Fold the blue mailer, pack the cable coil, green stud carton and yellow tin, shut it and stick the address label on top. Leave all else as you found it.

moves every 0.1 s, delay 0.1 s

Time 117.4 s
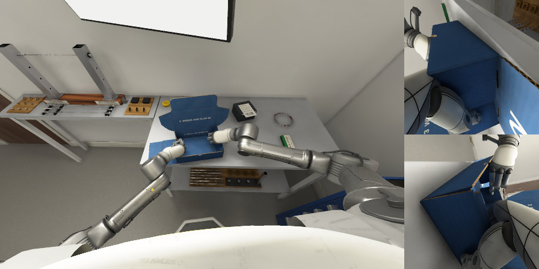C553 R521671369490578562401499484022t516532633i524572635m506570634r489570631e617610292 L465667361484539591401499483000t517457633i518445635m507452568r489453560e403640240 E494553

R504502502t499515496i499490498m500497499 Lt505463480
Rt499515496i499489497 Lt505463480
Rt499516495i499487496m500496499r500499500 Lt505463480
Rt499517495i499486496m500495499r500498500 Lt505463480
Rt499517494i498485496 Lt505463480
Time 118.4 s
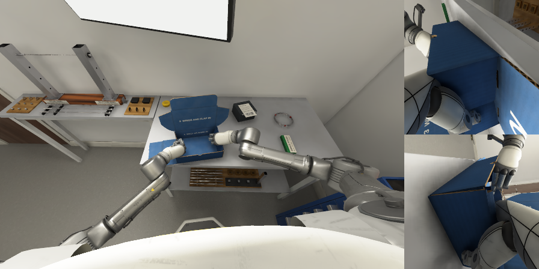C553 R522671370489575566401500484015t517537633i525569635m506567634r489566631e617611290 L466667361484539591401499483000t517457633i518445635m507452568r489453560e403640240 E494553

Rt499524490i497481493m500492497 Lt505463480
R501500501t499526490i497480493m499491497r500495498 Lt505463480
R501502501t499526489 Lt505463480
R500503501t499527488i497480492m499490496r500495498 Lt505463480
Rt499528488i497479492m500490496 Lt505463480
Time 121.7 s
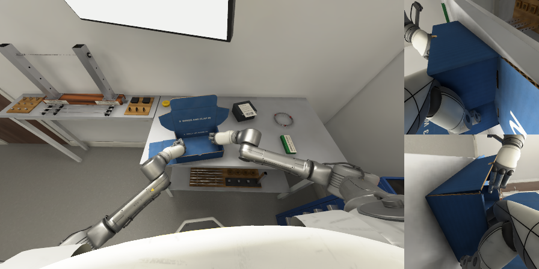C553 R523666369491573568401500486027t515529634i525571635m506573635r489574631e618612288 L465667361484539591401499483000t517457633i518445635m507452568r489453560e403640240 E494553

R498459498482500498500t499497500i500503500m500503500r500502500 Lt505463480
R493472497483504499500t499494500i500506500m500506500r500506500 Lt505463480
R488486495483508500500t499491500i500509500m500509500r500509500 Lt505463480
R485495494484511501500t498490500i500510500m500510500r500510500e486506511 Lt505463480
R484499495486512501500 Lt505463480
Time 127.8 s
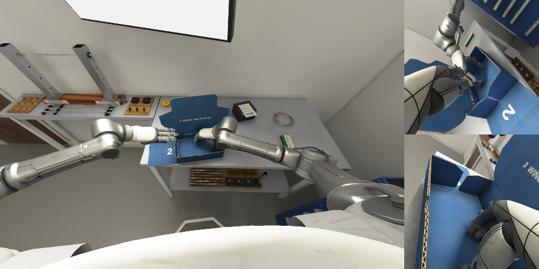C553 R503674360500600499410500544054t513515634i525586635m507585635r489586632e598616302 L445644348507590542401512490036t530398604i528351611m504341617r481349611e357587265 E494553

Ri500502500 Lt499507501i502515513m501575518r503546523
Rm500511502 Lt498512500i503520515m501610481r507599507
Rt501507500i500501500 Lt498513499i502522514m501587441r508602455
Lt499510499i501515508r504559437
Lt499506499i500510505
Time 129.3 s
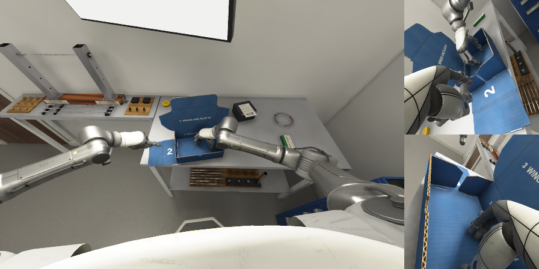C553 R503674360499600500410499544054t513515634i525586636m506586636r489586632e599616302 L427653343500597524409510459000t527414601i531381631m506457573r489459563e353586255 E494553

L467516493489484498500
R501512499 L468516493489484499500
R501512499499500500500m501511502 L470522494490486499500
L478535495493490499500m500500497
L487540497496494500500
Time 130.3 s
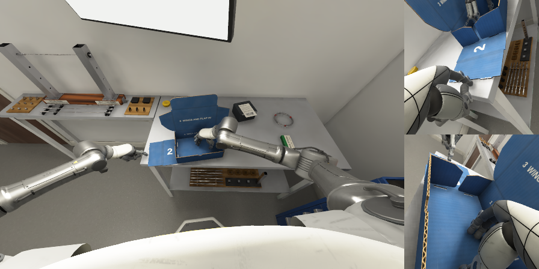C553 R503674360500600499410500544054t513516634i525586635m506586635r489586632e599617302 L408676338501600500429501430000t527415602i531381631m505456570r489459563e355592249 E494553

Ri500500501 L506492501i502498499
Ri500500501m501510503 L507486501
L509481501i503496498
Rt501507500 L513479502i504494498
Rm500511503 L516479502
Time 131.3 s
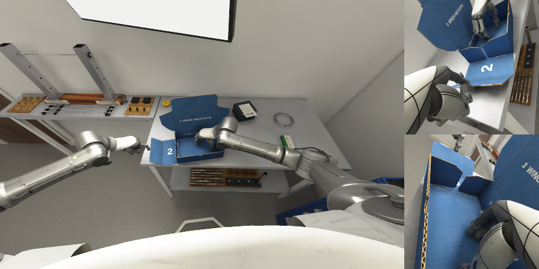C553 R503674360499600500410499544051t513518634i525585636m506585635r489586632e599617302 L417662340500600501430501429000t527415602i527392634m505456570r489459563e354590251 E494553

Li507489495
Rt501504501 Li504493496
Rt500503501
Li501500500
Rt500502500i500499500 Li500502502
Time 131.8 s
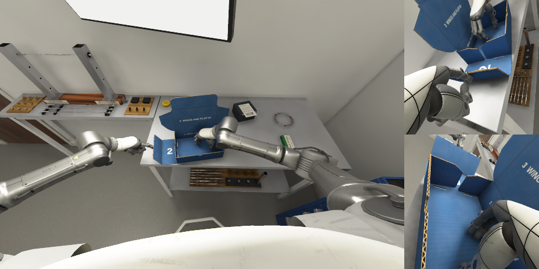C553 R503674360499600500410500544051t513518634i525586636m507586636r489586632e599617302 L418663339500600500429500430000t527415602i536373626m505456570r489459563e355591251 E494553

L507500502i499503502
Rt500501500 L514501503i499502501
L524501505i499500500
Rt500501500 L530500506i498501501
L528501505i498501501
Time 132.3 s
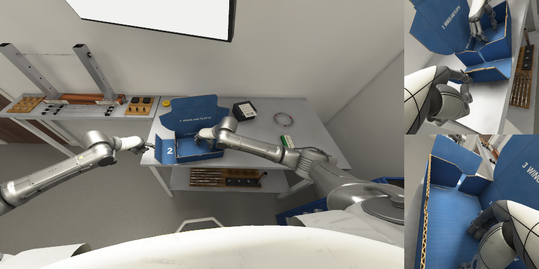C553 R503674360500600500410500544051t513518634i525586636m506585635r489586632e599617302 L424663340500600500429500430000t527415602i534377630m505456570r489459563e357594253 E494553

Rt500500499i500499499 L521504503
Rm501513502 L498507499i501497498
L473510495
Rt500500501i500501501 L476522496
Rm500513503 L497534500i502497499
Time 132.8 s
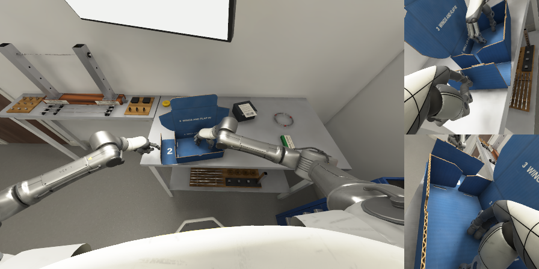C553 R503674360499600500410499544051t513517633i525585635m507585635r489586632e598617302 L425666340500600500429500430000t527415602i530382631m505456570r489459563e358597254 E494553

Rt500499501 L512529502
R502513498 L516513503i501500500
L512500502
Rt500499501i501502500 L507494500
Rt500498501i501503500 L505490500i503495498
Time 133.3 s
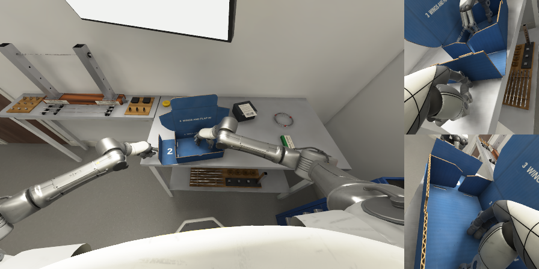C553 R503674360499600500410499544052t513517634i524584636m506586635r489586632e599617302 L428676341500600500429500430000t527415602i529384632m505456570r489459563e362603254 E494553

L505486500i504494497
Rt500498500 L507483501i504493497
Ri500502500 L509482501i505493497
Rm500511503 L513482502
L516482503
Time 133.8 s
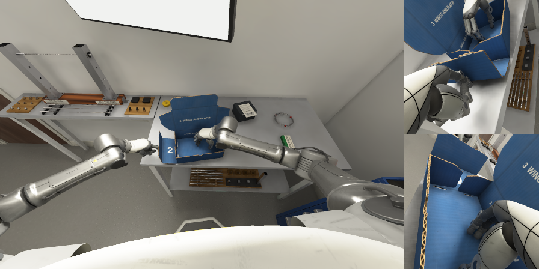C553 R503674360499600500410500544053t513517634i525586635m506586635r489586632e599617302 L429669341500600500429500430000t527415602i529384632m505456570r489459563e361601255 E494553

L519484503i505493497
L520488503i505492497
Rt500498501m501511503 L523494503i505492497
Ri499500500 L523497504i503494498
L524501504
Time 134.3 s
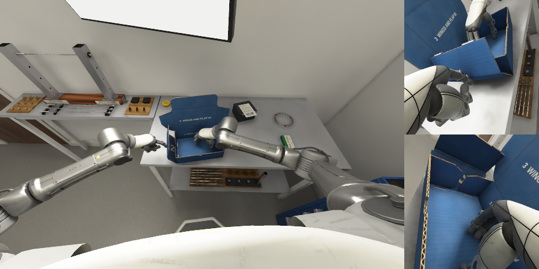C553 R503674360499600500410499544054t513517634i525587635m506586635r489586632e599617302 L438662342500600500429500430000t527415602i533379630m505456570r489459563e364602259 E494553

Ri500499500 L523503504i501497499
Rt499497500 L516503503i500499499
L508501501i499500499
Ri500499500
Li501496498
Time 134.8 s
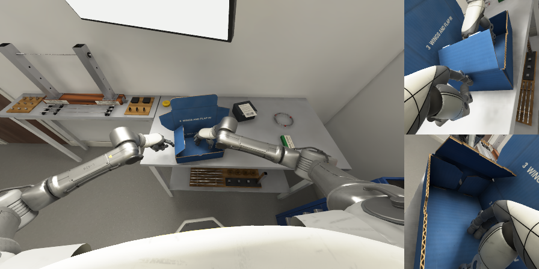C553 R503674360499600500410500544053t513516634i525586635m507586635r489586632e598617302 L446663344500600500429500430000t527415602i532381631m505456570r489459563e369607263 E494553

Rt499497500 L500500500i501497499
L484498497
L463494494
L459481494
L469467496
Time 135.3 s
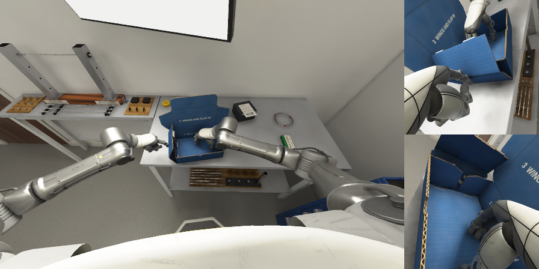C553 R502674360499600500410499544053t513516634i525586635m507586635r489586632e598617302 L436661342500600500429500430000t527415602i532379630m505456570r489459563e364603259 E494553

L485456498i499502501
L497450500
L502464501i499502501
R503513498t499496501m500510502
L502498501
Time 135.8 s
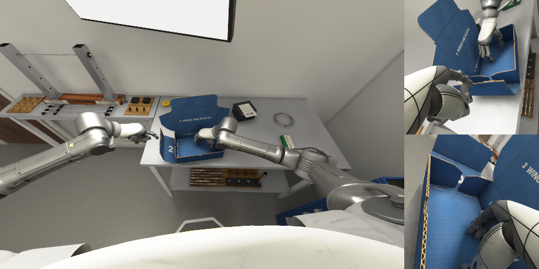C553 R502674360499600500410499544053t513516634i525585635m507586635r489586632e598617302 L431641341500600500429500430000t527415602i531381631m505456570r489459563e355587259 E494553

hold
L501500500
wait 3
L502500501
Rm500510503
Ri500501500
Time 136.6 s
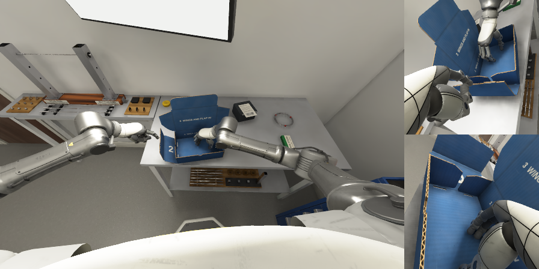C553 R503674360499600499410500544053t513516634i525585635m506586635r489586632e598617302 L431641341500600500429500430000t527415602i531381631m505456570r489459563e355587259 E494553

hold
Lt500501502
Lt497512514i498502501m500502507r500501503
Lt491537529i496504503m500496532r500504520
Rm501510503 Lt487565532i495506504m500467558r499480557
Lt487571519i496505503m501432554r499442563
Rt499495501 Lt490559501m501438528r500434541
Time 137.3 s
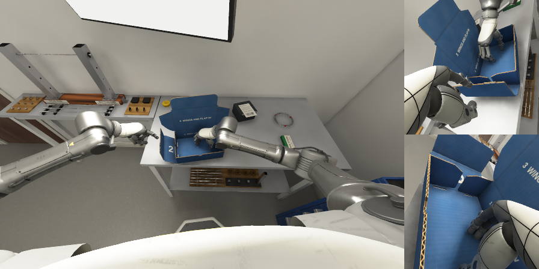C553 R503674360499600500410500544053t513516634i525586635m506586635r489586632e598617302 L431641342500600500429500430017t519451632i527384634m505452607r489462592e355587259 E494553

Lr501447509
Lm500488500r500477499
Rt499495500 Lm500496500r500490498
L500501501501502499500t501495501i500501500m500504500r500502499
L498502502504507495500t501491501i500505500m500509500r500507500
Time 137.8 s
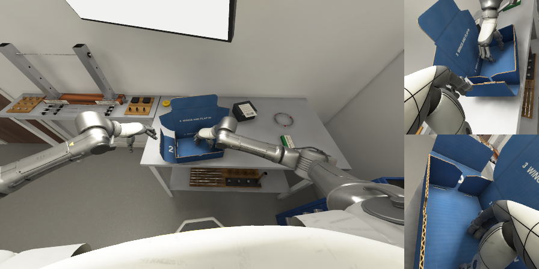C553 R503674360500600499410500544053t513516635i525586635m507586635r489586632e598617302 L431641342500600500429500430104t509509633i525389635m506388636r489388632e355587259 E494553

L496502503507511492500t502489501i500507500m500511500r500510500
L495502504508512491500t502489500i500505499m500511500r500511500
L496502504508513491500t502490500m500511500r500511500
L496503504508513491500t502490500i500505499m500511500r500510500
L496503505508512491500t502490500i500507499m500510499r500510500
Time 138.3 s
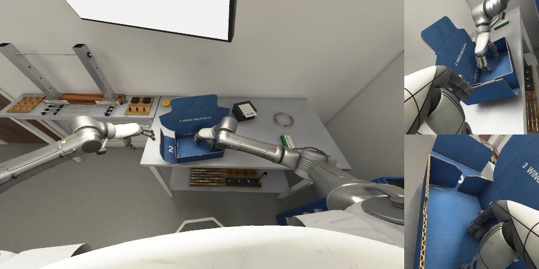C553 R503674360499600500410500544054t513516634i525586635m507586635r489586632e599617302 L430642343514598510418517446076t511494634i525399636m506404636r489403631e352582256 E494553

L495503505508512491500t501497500i500510500m500505500r500505500
Rm500511502 L496503505508512491500t501497500i500510500m500504500r500505500
L497503505508512491500t500498500i500505500
L497504505508513492500i500504500
Rt499495500i500499500 L497505505508513492500t500496500m500502500
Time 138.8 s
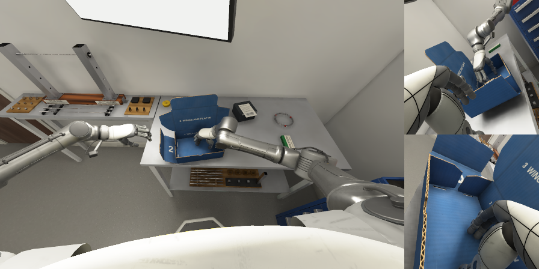C553 R503674360499600500410500544054t513516634i525586635m506586635r489586632e599617302 L428643346534592520413539470055t513485634i525413636m506414635r489413631e353585255 E494553

L497509506508512491500t500501500i500501500m501500500
L498515507508512492500t500501500i500501500
L501523508506510494500t500501500m500499500
L504531509503505497500
L511532508501502496500i500499500m500499500r500499500e520521513
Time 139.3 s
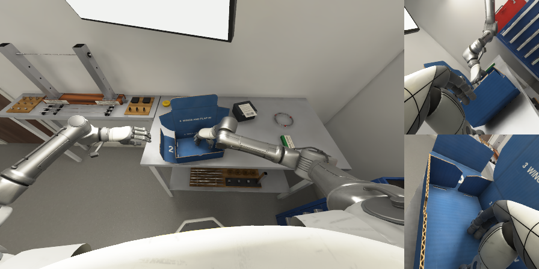C553 R503674360499600500410500544054t513516634i525586635m506586635r489586632e599617302 L427650350552582523416554495053t513484634i525415636m507415635r489414631e363601259 E494553

L523522506501501491500m500499500e522523512
L532511506502502487500e526525511
L534506506502502487500e527524512
Rm501511503 L535505506502502489500e525520511
L535504505501501493500e521515510
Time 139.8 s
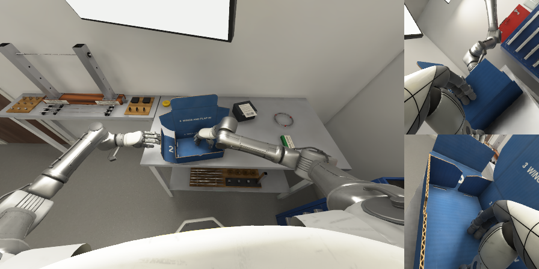C553 R503674360499600500410499544054t513516634i525586635m506586635r489586632e599617302 L439660353567570523427569501054t513484634i525414636m507414635r489413631e375614265 E494553

L533501505501501496500i500501500m500501500r500501500e516510508
Ri500499500 L527497505500500499500
Rt499496501 L521495504499499503500i501500500r500502500
L516493503499499507500t500495500i500502500m500501500
L515492502499498509500t501489499i500505500m500503500r500502500
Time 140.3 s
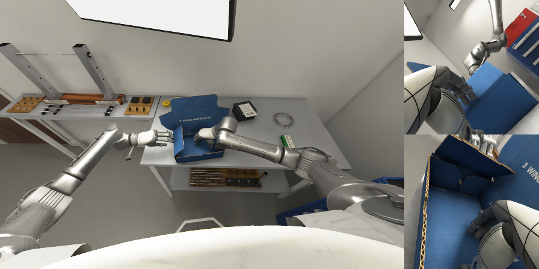C553 R503674360499600500410499544054t513516634i525586635m507586635r489586632e598617302 L455659356571566523432573502053t513484634i525415635m507415635r489414631e382618269 E494553

L516493503498498512500t501482497i499509499m500505499
L518496504498497514500t501487498m500506499r500502500
L517499504498497516500t499507501i500498500m500501500
L516502503498497517500t498510502i501496501m500500501r500503500e489473521
Rt499495500 L514505503497497517500
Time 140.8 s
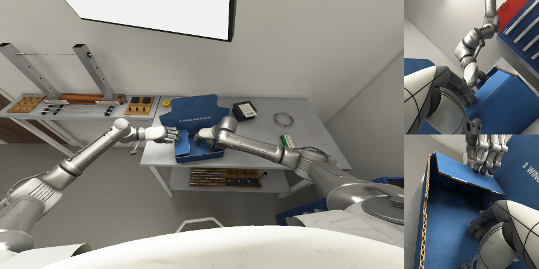C553 R503674360500600500410500544053t513516634i525585635m507586635r489586632e598617302 L463657357553581523417555497033t515470633i524422635m507420635r489417632e377610273 E494553

L510505502498497514500
L505502501t500501500
Ri500501500
Li500501500
Rm500510503 Li500502500
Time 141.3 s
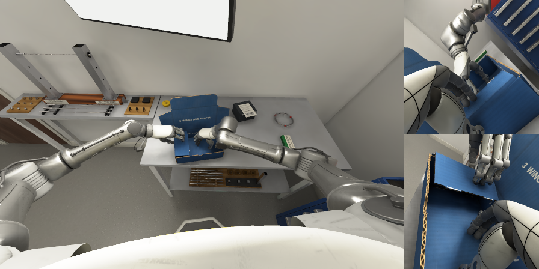C553 R502674360499600500410499544053t513516634i525585635m507586635r489586632e598617302 L466659358536590522408539492043t514478634i525418635m507420636r489419632e374601280 E494553

L502502500499500504500t500499500i500501500m500501500r500502500
Rt499495501 L504505501498498511500t500494499i500504499m500502499r500506500
L504507502498497516500t500493499i500504499m500503499r500505500
L503507502498497516500t500494499
L503507502498497515500t500496500i499503500r500501500
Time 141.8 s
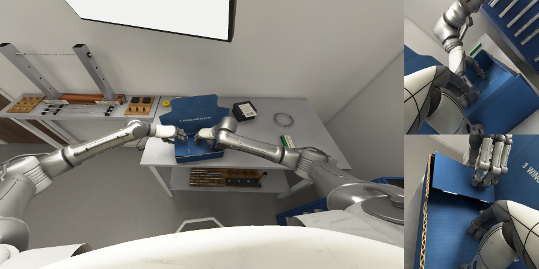C553 R503674360499600500410500544053t513516634i525586635m506586635r489586632e598617302 L466661358524595521404526489038t514475633i525420635m507422635r489424632e375598285 E494553

L502508502499497514500t500496500m500501500r500501500
Rt499494500 L501509502502498512500t499497500i500503500m500502500r500502500
L500510500509498511500t499496499i500503500m500502500r500502500
L499511499514498509500t499496499i500503500m500502500r500502500
Rm500511502 L498512498517499506500t499496499m500502500r500502500
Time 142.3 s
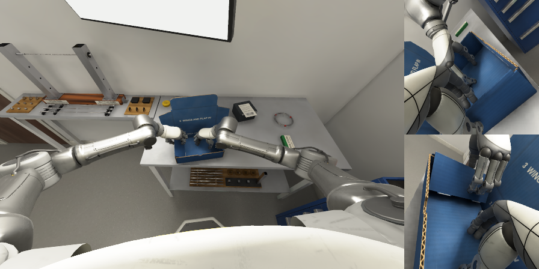C553 R502674360499600500410500544053t513516634i525586635m506586635r489586632e598617302 L466665359499597525401503485032t515472634i525424635m506424635r489426631e378600287 E494553

L498512498518500504500t499496499i500503500m500502500
L497513499519500503500t500495499i500504500m500502500
L497513500519500503500t500495499m500502500r500501500
L497513500519500503500t500494499i500506499m500502500r500502500
L496511501516500503500t500494499i499507499m500502500
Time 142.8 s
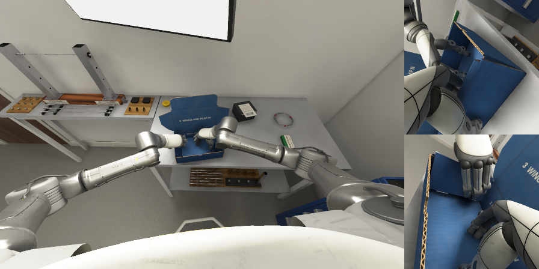C553 R502674360499600500410500544053t513517634i525586635m506586635r489586632e598617302 L465670360492584554401500484026t516467633i525424635m506427635r489429631e381615273 E494553

Rm501510502 L495505500509500503500t500493499i499508499m500503500
Rt499493500 L495501500t500492498i499509498m500504499r500501500
Lt500492498i500510498m500505499r500502500
R503514498m500509503 Lt500491498i499512497m500506498
Lt499491497i499512497m500506498
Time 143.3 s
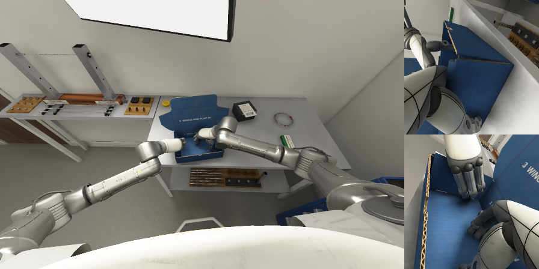C553 R502674360499600499410500544053t513516634i525586635m507586635r489586632e598617302 L464671360490575566401500484021t516464632i525425635m507428635r489431631e383621264 E494553

Rt499493501 Lt500489497i499513497m500507498r500502500
Lt500488497i499514497
Ri500499500 Lt500487496i498514496m499507497
Ri500499500 L497500501t500486495i498515496m499508497r500504499
Ri500499500 L498498502t500484494i498516495m499509497r500505498
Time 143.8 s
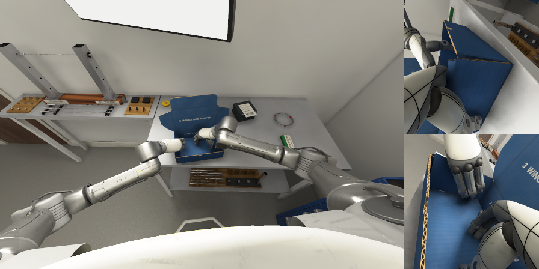C553 R502674360499600500410499544053t513516634i525586635m506586635r489586632e598617302 L464671360489574566401500484017t517462633i525427635m507430635r489432632e383621264 E494553

Ri500501500 L498497502t500484494
Rt499494501 L498497501t500483493i498516495
L497497501t500481493i498517495m500509497r500503499
L497499501t500480493
Rt499494500 L497501501t500480492i498518494m500510496
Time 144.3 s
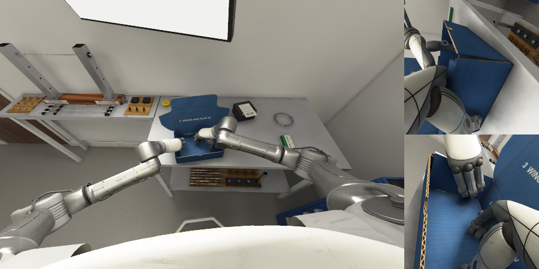C553 R502674360499600499410500544053t513516634i525586635m506586635r489586632e598617302 L463671360489575566401499484015t517461632i525429635m506431635r489434631e383621264 E494553

R503514498i500499500 Lt500478491i498518494m500510496r500504499
Rm501509503 Lt500478491i498519494m499511496
Lt500477490
Lt500476490i497519493m499511496r500505499
L498501501501500500500t500474489i497519493
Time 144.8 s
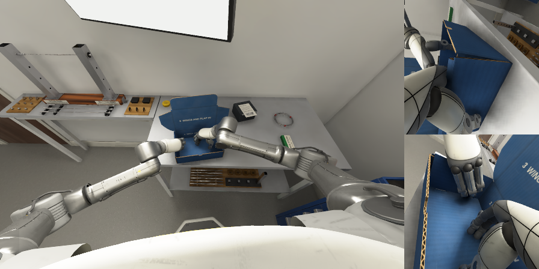C553 R502674360499600500410499544053t513516634i525585635m507586635r489586632e598617302 L463671360489574566401499484011t517460632i526432635m506433635r489435631e383621264 E494553

L499504501504500500500t499478491i497517494m500510496
L499508500507500501500t499482493i498514495m500509497
L498511500508499501500t498485494i499512496m500507497
L498514500508499501500t498487496i499510497m500506498r500503499
L498516500509500502500t501487496i499508498m500504499
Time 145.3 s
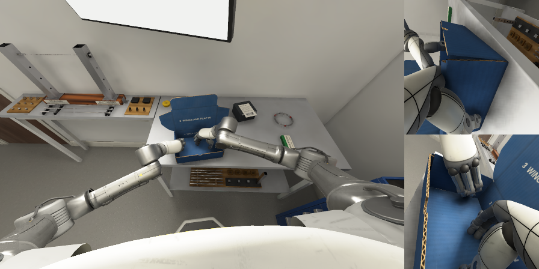C553 R502674361499600500410499544053t513516634i525585635m507586635r489586632e598617303 L463672360488569571401500484010t517460632i525434635m506435635r489436631e385625261 E494553

R503514498 L497518499510501502500t501487496i499504498m500501499
R503515498t499495500 L497517499510501501500t501488496i500501499m500499500
L497516499510502501500t501488496
Rm500509502 Lt501489496i500501500
Rt499495501 Lt501489496
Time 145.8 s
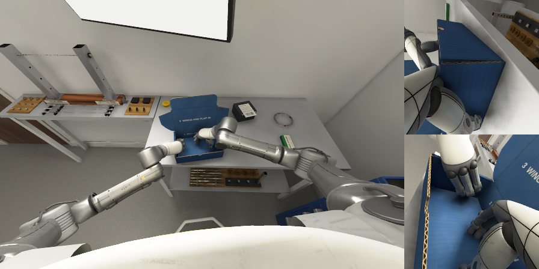C553 R502674361499600500410499544053t513516634i525585635m507586635r489586632e598617303 L463672360486567573402498482007t517461633i524439633m506438633r489438631e387627258 E494553

Lt500490497
Lt500490497i499500500
R502513498 L497514500t500492498i499500500
R503504498m500508503 L497512500509502500500t500497499i501500500
R502492498 L497510500507502500500t500500499i501500500
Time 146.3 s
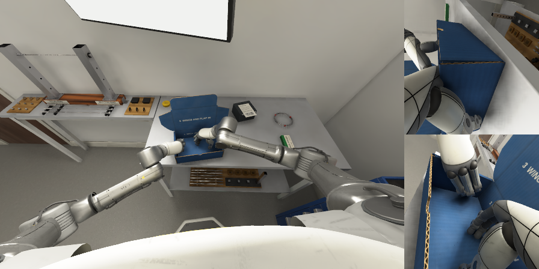C553 R502674361499600500410500544053t513517634i525585635m506587635r489586632e598617303 L463672360486567573402498482007t517462633i523439633m506438633r489438631e387627259 E494553

R501481499t500498500m500506502 L498508500506502500500i500499500m500499500r500499500
R499473500t501503500m500499500 L497505500506501500500t500501500m500498500r500498500
R500472499m500493498 L497503500505500500500i500498500m500498500
R500472499t501503500m500493498 L498501500503500500500t500502500i500496500m500496500r500496500
R501472499m500495498 L498499501502500500500t499506501i501493501m500493501r500492500
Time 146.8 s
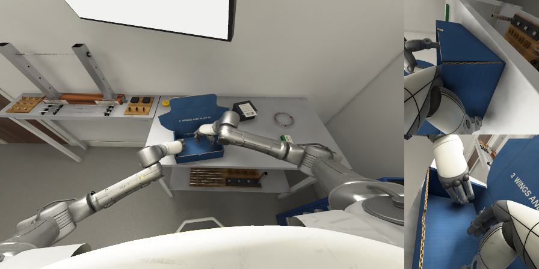C553 R503664359500600499410500544058t513514634i525585635m506591637r489586632e601613304 L463672359486569571402498483011t516464633i524438633m506436633r489437631e386626258 E494553

R504474498500500500500i500498500r500498500 L498495501500500500500t499507501i501492502m500493502r500490501
R509477495500501501500i500499500r500497500 L498480501494500499500i501494502m500494501
R515481493501502501500t500508499i500496500m500497500 L499464500488501497500t499503501i500496501
R521488492501502502500t500501500i500499500m500499500 L500456499484501496500m500498500
R524493492501502502500t500503500i500498500m500499500 L498454498483501496500t500501500i500498500
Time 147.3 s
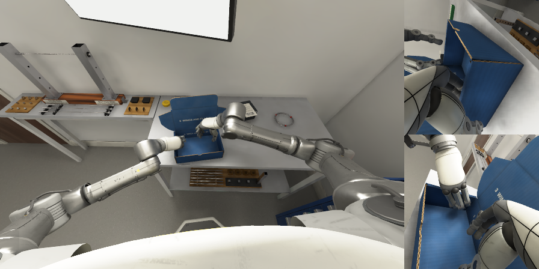C553 R507651357499600500411499545051t513517634i525583635m506585635r489584632e607608304 L463664359487576564402498483027t515471634i525428635m506427635r489426631e381619265 E494553

R525496490501502502500t500499500i500501500m500499500 L495461493484497494500t499504500i500495500m500496501r500496500
R526497490501503502500 L492472487486493493500t499508499i500492500m500493500r500493500
R526497490502503502500 L490484482489489492500t499509500i500492500m500492500r500492500
R525497490502502502500 L488492479491487491500
R525497490501502502500 L487497477493486491500r500497500
